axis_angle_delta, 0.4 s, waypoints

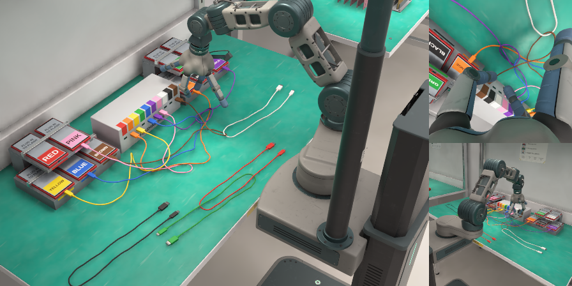R 588 -126 116, 17 0 -98, 0 100 0, 26, tips 0 -23 157, 124 0 138, 0 22 157, -124 0 138. Base. Camera -368 1107 1201, 44 -62 -64, -82 -58 0

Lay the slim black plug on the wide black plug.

position: 0.0 0.0 0.0; gripper: 15.5; thumb: 0.0 -6.7 0.1; index: -3.0 0.0 1.9; middle: 0.0 7.0 0.0; ring: 3.0 0.0 1.9
base: 0.0 0.0 0.0
